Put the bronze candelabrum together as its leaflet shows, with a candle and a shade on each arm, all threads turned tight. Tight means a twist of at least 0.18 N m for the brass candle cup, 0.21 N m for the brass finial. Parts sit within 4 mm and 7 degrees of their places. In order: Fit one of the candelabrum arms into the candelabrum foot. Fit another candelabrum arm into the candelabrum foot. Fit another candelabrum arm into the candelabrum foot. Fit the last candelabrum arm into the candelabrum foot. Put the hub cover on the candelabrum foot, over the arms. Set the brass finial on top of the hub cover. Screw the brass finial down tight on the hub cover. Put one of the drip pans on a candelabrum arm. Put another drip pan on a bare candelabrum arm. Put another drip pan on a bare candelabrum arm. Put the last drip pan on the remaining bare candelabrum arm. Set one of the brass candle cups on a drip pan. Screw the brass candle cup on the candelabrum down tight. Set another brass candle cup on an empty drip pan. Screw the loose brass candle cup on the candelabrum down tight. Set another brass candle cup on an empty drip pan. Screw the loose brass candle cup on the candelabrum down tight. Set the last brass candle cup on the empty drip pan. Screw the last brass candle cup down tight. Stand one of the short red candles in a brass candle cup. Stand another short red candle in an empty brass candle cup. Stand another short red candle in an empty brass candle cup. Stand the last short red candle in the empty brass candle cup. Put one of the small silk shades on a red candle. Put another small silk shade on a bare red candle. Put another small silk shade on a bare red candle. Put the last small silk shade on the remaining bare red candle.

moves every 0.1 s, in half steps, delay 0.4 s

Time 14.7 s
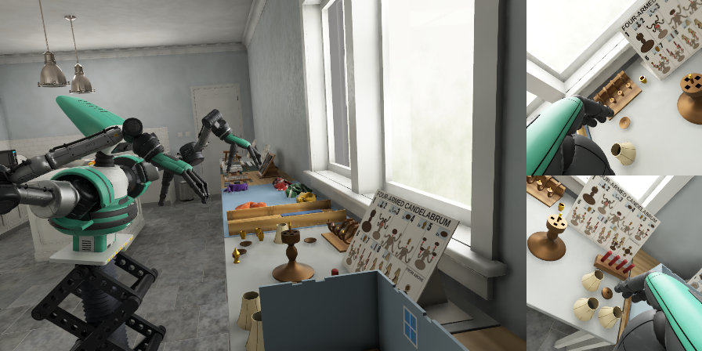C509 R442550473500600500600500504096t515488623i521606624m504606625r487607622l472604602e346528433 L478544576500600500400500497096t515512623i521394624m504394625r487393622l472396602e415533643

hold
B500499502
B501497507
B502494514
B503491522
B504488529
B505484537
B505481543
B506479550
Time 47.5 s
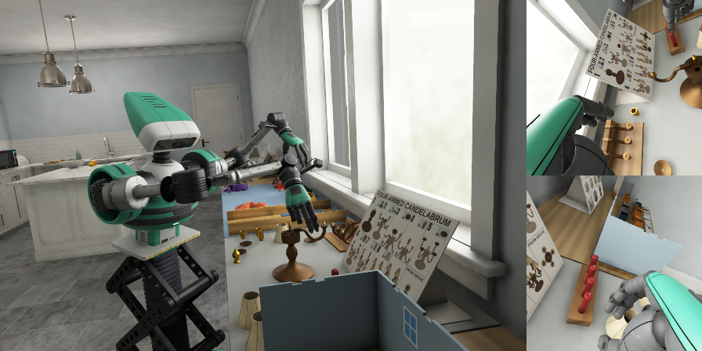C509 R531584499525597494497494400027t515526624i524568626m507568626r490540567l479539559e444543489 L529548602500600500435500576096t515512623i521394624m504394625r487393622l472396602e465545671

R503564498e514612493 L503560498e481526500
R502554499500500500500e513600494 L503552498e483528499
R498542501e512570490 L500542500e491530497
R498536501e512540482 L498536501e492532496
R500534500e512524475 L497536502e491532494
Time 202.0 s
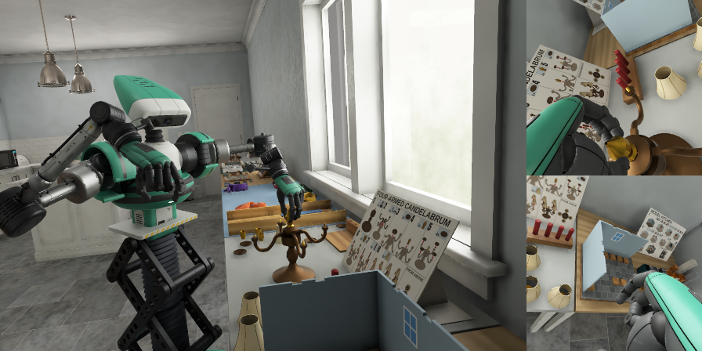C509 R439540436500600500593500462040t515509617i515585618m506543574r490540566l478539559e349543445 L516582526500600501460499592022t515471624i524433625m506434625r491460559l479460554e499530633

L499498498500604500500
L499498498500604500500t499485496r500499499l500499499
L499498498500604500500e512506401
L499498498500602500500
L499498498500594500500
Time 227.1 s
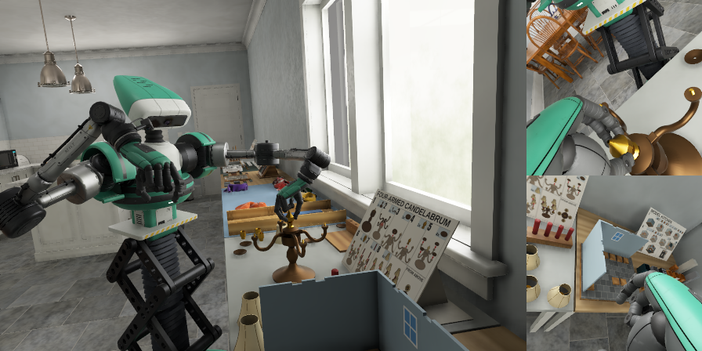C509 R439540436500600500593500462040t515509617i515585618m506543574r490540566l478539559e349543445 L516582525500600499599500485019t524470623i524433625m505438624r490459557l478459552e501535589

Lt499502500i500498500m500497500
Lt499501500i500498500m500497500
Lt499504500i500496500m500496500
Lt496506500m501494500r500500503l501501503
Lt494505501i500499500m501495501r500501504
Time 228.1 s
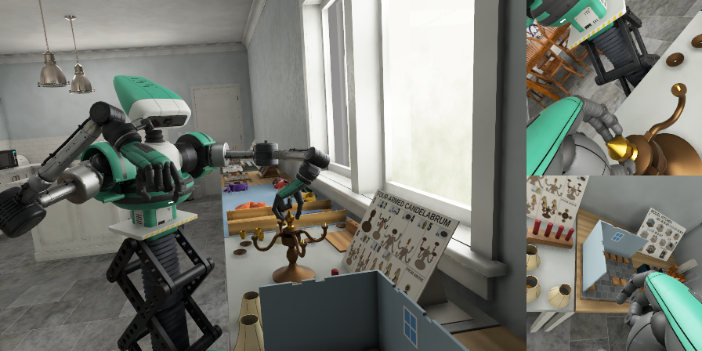C509 R439540436500600500593500462040t515509617i515585618m506543574r490540566l478539559e349543445 L516582525500600499598500481035t519478624i524428625m505429625r490460561l478460555e501535589

L499500503500410500500l500500502
L499500503498406501500t500497500i500502500m500502500l501501502e508506595
L499498503498408501500t500492500i500508500m500507500
L500498500498414501500t500488500i500512500m500511500
L498498501498436501500t500493498i500504499m500503499
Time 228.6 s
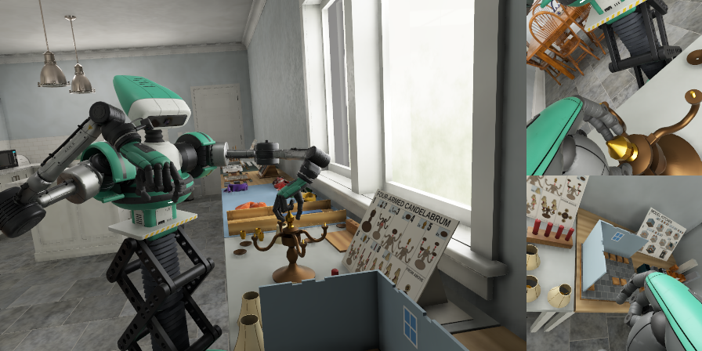C509 R439540436500600500593500462040t515509617i515585618m506543574r490540566l478539559e349543445 L516582525501600500598499517036t515479625i524428625m506428625r490459565l478460557e503536601

L500498500498462501500t502485495i499506497m500505497r500500497l500499498
L502500499498484501500t505474490i497511496m500510495l500500497
Lt505472489i497513496m500513494r500500497l501500497
Lt506471489i497515495m499514494r500500497l501499498
L499498498500502500500m499515494r500500497l501499498
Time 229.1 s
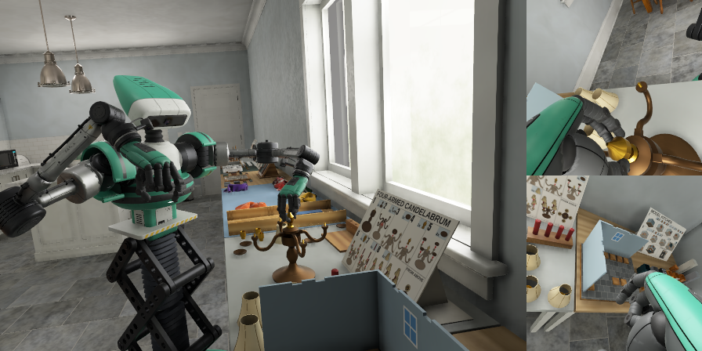C509 R439540436500600500593500462040t515509617i515585618m506543574r490540566l478539559e349543445 L516582526500600500565500576023t514472624i525434626m506433626r490460566l479461559e502536619

L501498497500528500500r500500497l500500498e504494473
L501498497500560500500r500500497l500500498
L501498497500582500500
L499498498500588500500i498516495m500512495r499499498l500499498
L496498501500588500500t498472489r499499498e497492411
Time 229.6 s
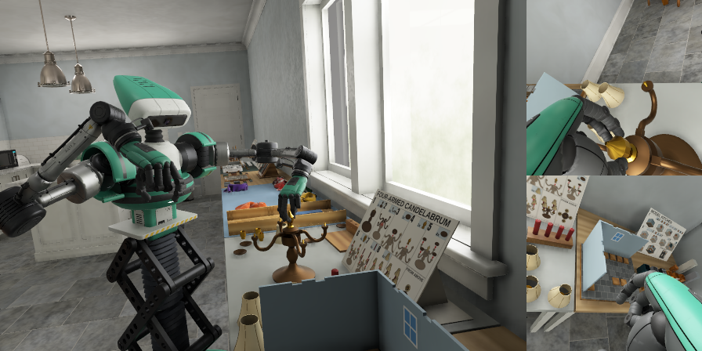C509 R439540436500600500593500462040t515509617i515585618m506543574r490540566l478539559e349543445 L516582526500600500563500578021t513470624i524434625m505435625r490460561l479460555e502536618

L495498503502586499500t493473489i498518494m501509496
L496498505502562499500t488473489m501507496r500499499l500499499
L497498507502530499500t488477491i499516495m501505497
L498496508500506500500t495491498i500507499m501501499
L498496508500496500500t499501500i501500500m500499500r500501500l500501501
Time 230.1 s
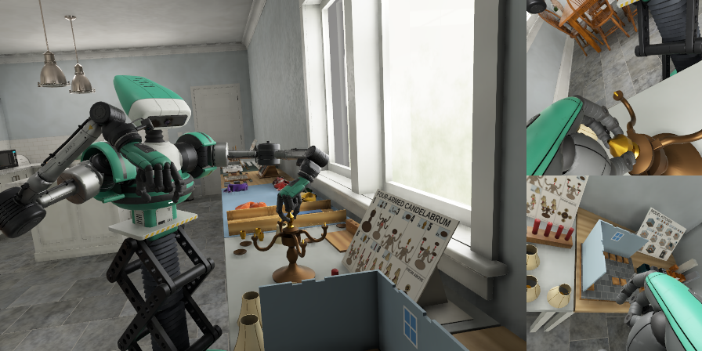C509 R439540436500600500593500462040t515509617i515585618m506543574r490540566l478539559e349543445 L517583525500600499599500517018t527469623i523432625m504440624r490459557l479459552e502535596

Lt498502500i501499500m500498500
L498498508t498502500i501499500m500497500
L500498507502500499500t498502500i500498500m500497500
Lt498504500i500496500m500496500r500500501
Lt493506501i500496500m501492500r500500504l500500503
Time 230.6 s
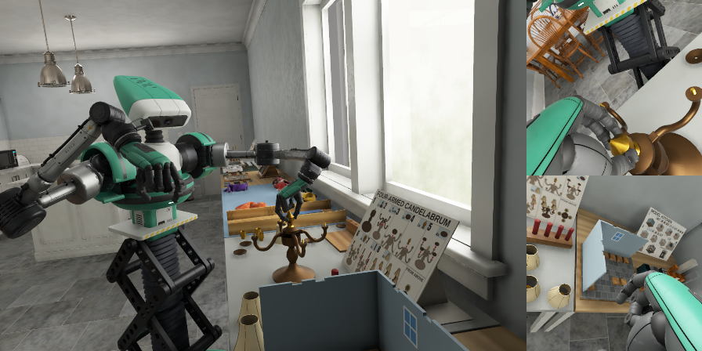C509 R439540436500600500593500462040t515509617i515585618m506543574r490540566l478539559e349543445 L516582525500600499600500500019t530470623i522431626m504440624r490459557l478459552e502535594

Lt491506501i501499500m501491501r500501504
Lt491504501m502494501r500500506
L498500501500498500500m502498501r500500504l501502503
L497500499500492500500t497501500r500499503l501502503
L499502498500474500500t498500500r500500502l501501503
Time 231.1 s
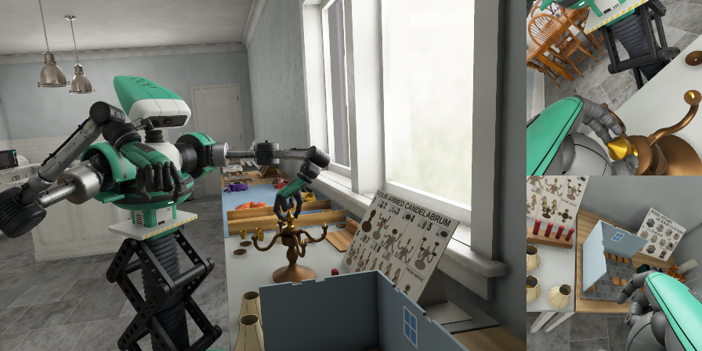C509 R439540436500600500593500462040t515509617i515585618m506543574r490540566l478539559e349543445 L516582526500600500600500500032t524476624i523427626m504431624r490460560l478460554e502535594

L500502500500442500500m500501500e507502558
L501500502500418500500t499495500i500505500m500505500r500500501l500500502
L501498504498410501500t499490500i500511500m500510500
L499498503498422501500t500497499i500502499m500502499
L498500501498450501500t501489497i499505498m500505498r500500499l500499499
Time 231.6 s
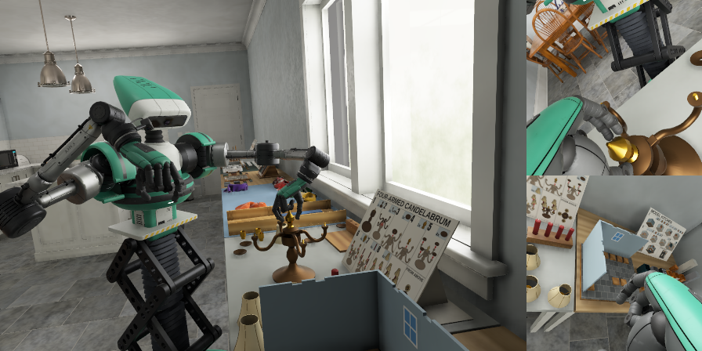C509 R439540436500600500593500462040t515509617i515585618m506543574r490540566l478539559e349543445 L516583525500600500599500513036t516479624i524428626m506427626r490460565l479461558e503536599

L499500498498474501500t503478493i498510497m499510496r500500497l501500497e497494528
Lt504471489i498515495m499514494l501500497
Li498514496m499512495r500500497l501499497
Lt505471489i498515495m500513495r500500497l501500497
L501498497500514500500r500500497l500500498
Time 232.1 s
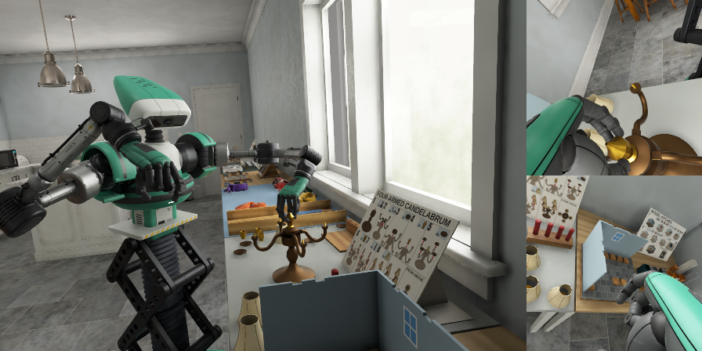C509 R439540437500600500593500462040t515509617i515585618m506543574r490540566l478539559e349543445 L516583526500600500574500568023t515472624i523434625m506434625r490460565l478461559e503536616

L501498497502546499500r500500497l500500498
L499500498501574497500r500500497l500500498
L499500498500586500500
L498500501500588500500t497471489m499510495r500499498l500499498e494492411
L497498502500588500500
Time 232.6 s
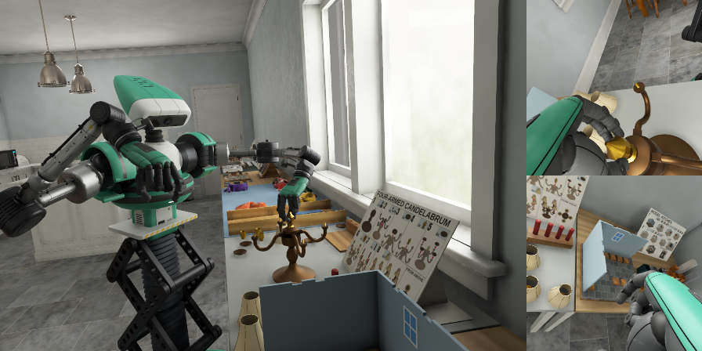C509 R439540437500600500593500462040t515509617i515585618m506543574r490540566l478539559e349543445 L516583526500600500577500564021t515471624i524435625m506435625r490460560l479461554e503536612

L496498505502576499500t488473489i499517494m500507496
L497498507502546499500t484475490i499519494m501506497r499499499l500499499
Lt494485495i499512497m501503498r500499499l500499500
L498496508500502500500t497498500i499502500m501500500r500500501l500500501
L500498507503496501500t498502500i499499500m500498500r500501501l500501501
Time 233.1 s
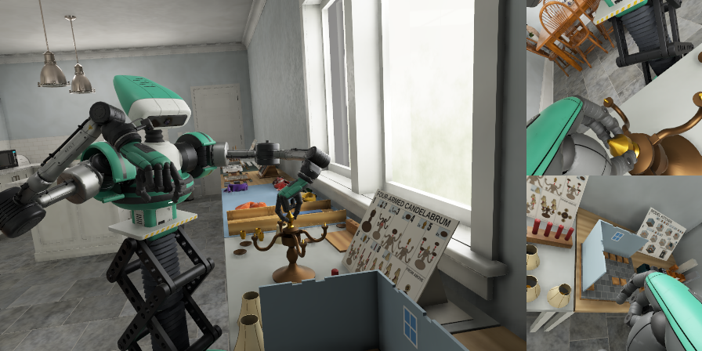C509 R439540436500600500593500462040t515509617i515585618m506543574r490540566l478539559e349543445 L516583524500600499600500496016t529468623i523432625m504441623r491459557l479460552e501535591

L500498507t497502500i499498500m500497500
Lt498502500i499497500m500498500
Lt499502500i500497500m500498500
Lt495507501i500495500m501492501r500500502l501500502
Lt491507501i501498500m501490501r500500504
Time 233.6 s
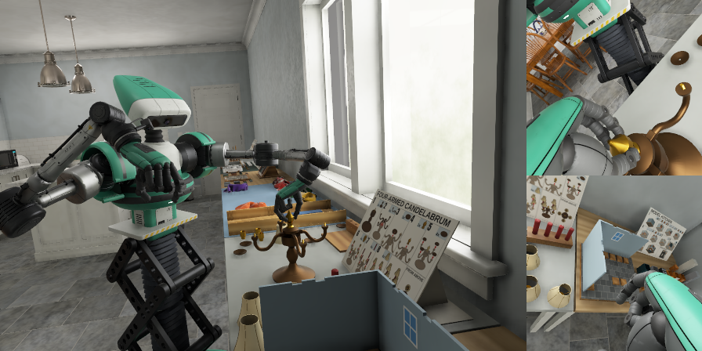C509 R439540436500600500593500462040t515509617i515585618m506543574r490540566l478539559e349543445 L516583525500600500599500485020t531470623i523432625m504439624r490459558l478460552e501535589

Lt490505501i501500500m502492501l501501505
L498498501499496498500t492502501m502497501l500501504
L500498500499490498500t495501500r500500502l500501504
L500500500500476500500t497501500r500500502l500500502
L498500501498448501500r500500502l500500502e512502547
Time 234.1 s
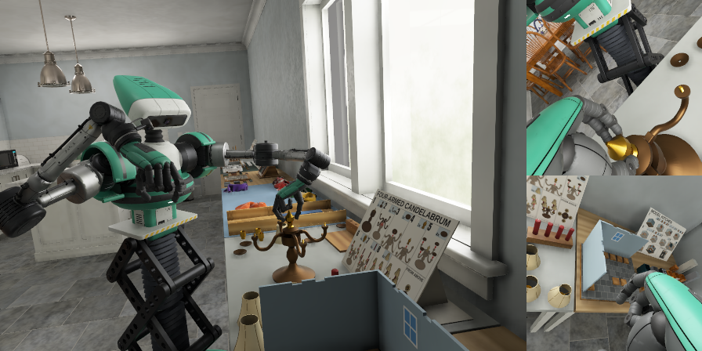C509 R439540436500600500593500462040t515509617i515585618m506543574r490540566l478539559e349543445 L516583525500600501599500485034t523477624i523427625m505429625r490459560l479460554e501535590

L499500503498424501500r500500502
L501498504500414500500t499500500r500500502
L499498503500412500500t499496500i500505500m500505500r500500502e503502592
L498500501498414501500t499490500i500510500m500511500
L498498501498426501500t500488500i500511500m500512500
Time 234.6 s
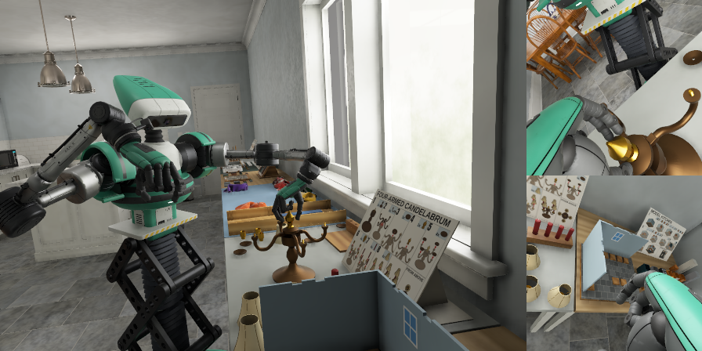C509 R439540436500600500593500462040t515509617i515585618m506543574r490540566l478539559e349543445 L516583525501600500599499512036t516479624i523428625m506427626r490459564l478461559e503536599

L498498501498450501500t501494499i500503499m500503499
L498500501498474501500t504483495i499506497m499506496r500500497l501500498
L500500500t506473489i498511495m499512493
Lt507471489i498513496m499513494r500500497l501499497
Lt508470488i498515495m499515493r500500497
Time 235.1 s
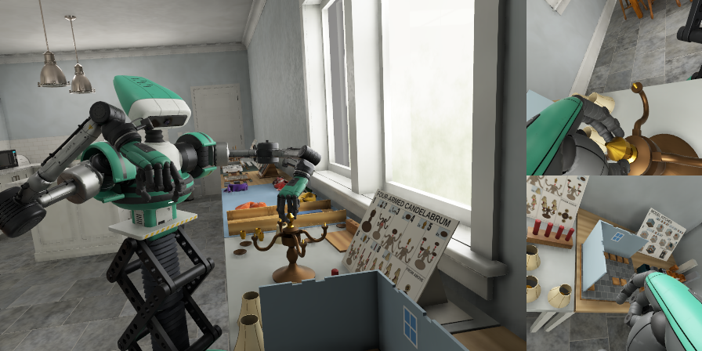C509 R439540436500600500593500462040t515509617i515585618m506543574r490540566l478539559e349543445 L516582526500600501567499574024t513474625i524435626m507435627r490459566l478461560e502536618

L497498499500512500500l501500498e502494489
L497498499500544500500m500515494r500500497l500500498
L497498499500574500500i497516495l500500498
L497498499500588500500m500513495r500500497l500500498
L496498501502590499500e497492411
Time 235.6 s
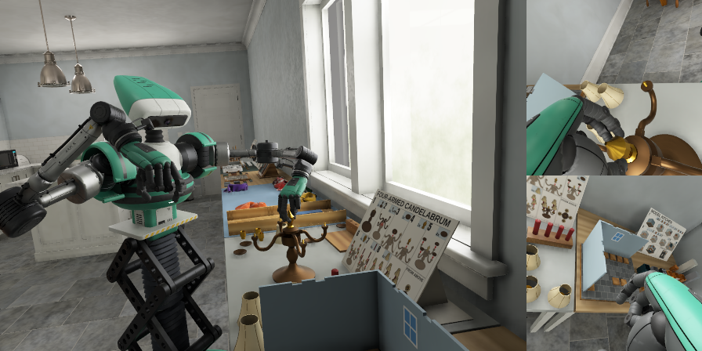C509 R439540436500600500593500462040t515509617i515585618m506543574r490540566l478539559e349543445 L516583526500600500563500578021t513471624i525435625m505435625r490459562l479460556e502536619

L497498502502590499500t497470488m501510495r499499498l500499498
L498498504500578500500t493471488i497518494m501508496
L497496507500546500500t489472489i497519494m501506497r500499499
Lt484473489r500499499l500499499
hold
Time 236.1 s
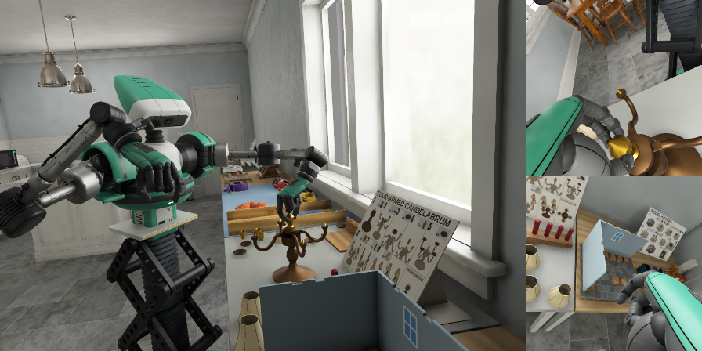C509 R439540436500600500593500462040t515509617i515585618m506543574r490540566l478539559e349543445 L516583525500600500597500524018t525470624i524434625m504440624r491460558l479460553e503535598

Lt480474489m501503498r500499499l500499499
Lt491483495i500512497m501502499
Lt498497500i500502500m500501500r500500501l500501500
Lt500501500i500499500m500499500r500501501l500501501
Lt499501500i500499500m500498500
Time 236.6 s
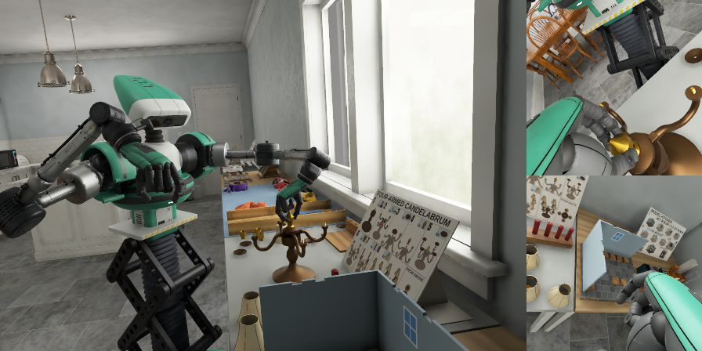C509 R439540436500600500593500462040t515509617i515585618m506543574r490540566l478539559e349543445 L516583524500600499600500498016t529468623i522433626m504442624r490458556l478458551e502535593

Lt499501500i500498500m500497500
Lt499502500i500498500m500497500
Lt495508500i500493499m501488500r500500502l501500502
Lt490511500i501492499m501484500r500500504l501501504
L501500502t489508501i501496500m502485501r500501503l500501503
Lt491504501i501500500m502494501r500500502
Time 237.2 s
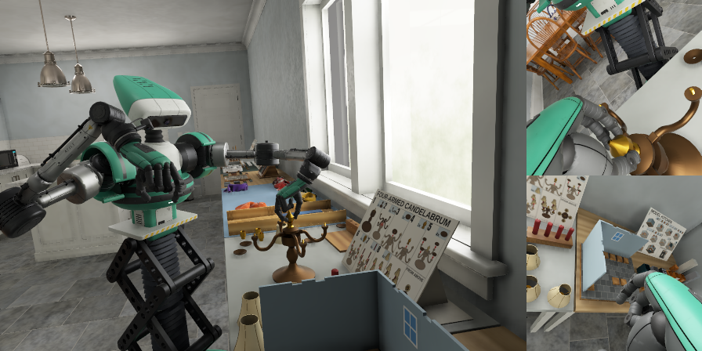C509 R439540436500600500593500462040t515509617i515585618m506543574r490540566l478539559e349543445 L516583525500600499600500497022t530472624i522430626m504439624r490459557l478459552e502535593

Lm501500500r500500502l500500502
Lt497500500i501501500m500502500r500500502
Lr500500502
Lr500500502l500500502
Lr500500502
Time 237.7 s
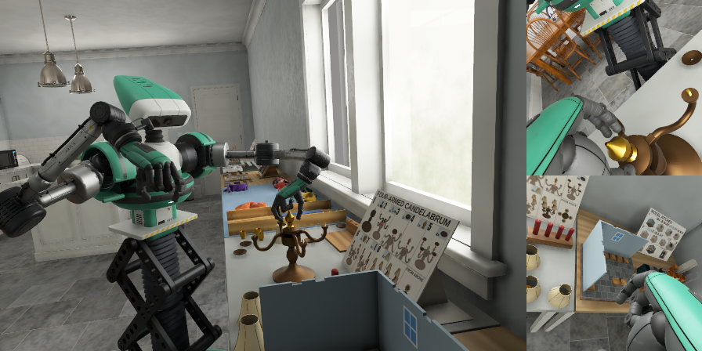C509 R439540436500600500593500462040t515509617i515585618m506543574r490540566l478539559e349543445 L516583525500600500600500496043t517482625i523424625m506423625r490459562l478460556e502535593

L500494500r500500502
L500478500r500501502l501501501
L500462500l501501501
L498454501
L498454501
L501454504e502474499
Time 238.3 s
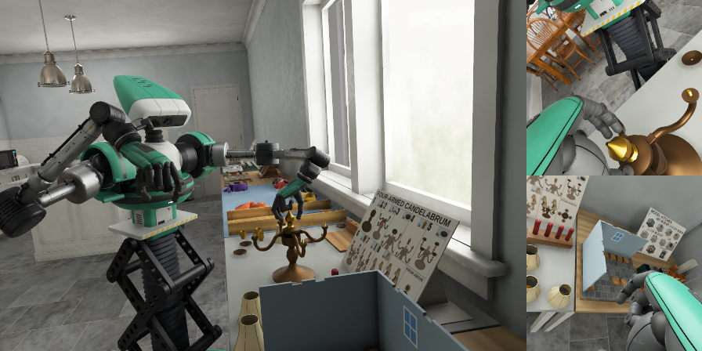C509 R439540436500600500593500462040t515509617i515585618m506543574r490540566l478539559e349543445 L516581525500600500600500496042t516482624i524425625m506424625r490460565l478460559e502535593

L504462514t499501500i500499500
L511482531500492500500
L517504551501486502500t500502500i500498500m500498500
L524522573501480502500
L528532590500478500500t500503500i500498500m500497500
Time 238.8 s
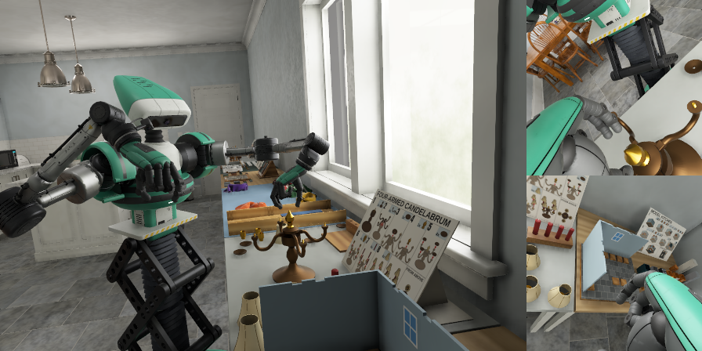C509 R439540436500600500593500462040t515509617i515585618m506543574r490540566l478539559e349543445 L516570527500600500600500496042t515482624i524425625m506424625r490460566l479461560e502529594

L531536599500476500500i500498500e496512603
L531538602500476500500t500503500i500497500m500498500e492510596
L534540602500474500500e485510591
L534542602500474500500t500503500i500497500m500497500
L533542601501472502500
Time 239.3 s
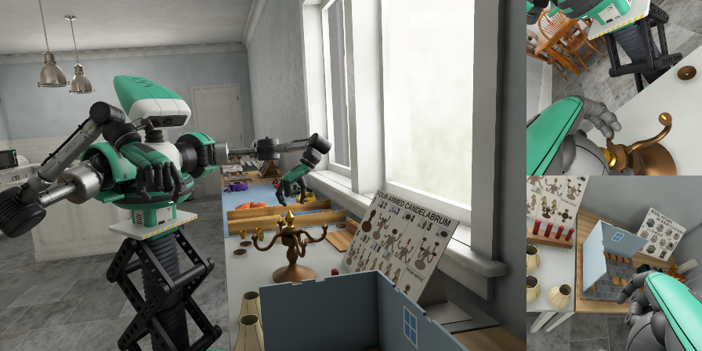C509 R439540436500600500593500462040t515509617i515585618m506543574r490540566l478539559e349543445 L522575546500600500599500513048t515485624i524422625m506421625r490460566l479461560e503533614

L531546599501470502500t500503500i500497500m500497500
L531554595500470500500
L529564591500474500500t500503500i500498500m500498500
L526572583502478499500m500498500
L524578577502478499500t500503500i500497500m500497500
